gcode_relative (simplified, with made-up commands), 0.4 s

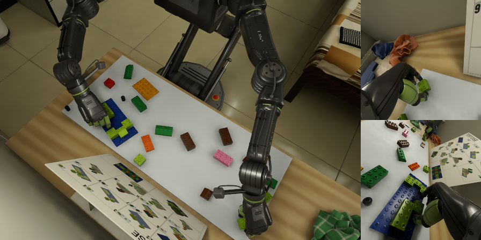R 608 18 37, 1 0 -100, 28 96 0, 31, tips 14 15 124, 15 77 125, 6 44 68, -10 42 59, -22 41 53. L 613 621 30, 0 -1 -100, -63 -78 1, 20, tips 15 -22 124, 15 -70 125, 7 -44 74, -10 -40 66, -21 -39 60. Base. Camera 808 480 877, -39 -25 -89, -58 81 3

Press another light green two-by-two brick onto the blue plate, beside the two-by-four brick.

T1 G91 G1 X-0.1 Y0.5 Z20.6 A0.0 B0.0 C0.0 S28.7
T1 M100 (thumb) -0.3 1.2 0.0
T1 M100 (middle) 0.0 -1.7 4.5
T1 M100 (ring) 0.1 -0.8 3.8
T1 M100 (little) 0.5 -1.2 2.6
T2 G91 G1 X0.0 Y0.0 Z0.0 A0.0 B0.0 C0.0 S14.3
T2 M100 (thumb) 0.1 -0.3 0.1
T2 M100 (index) 0.1 1.8 0.2
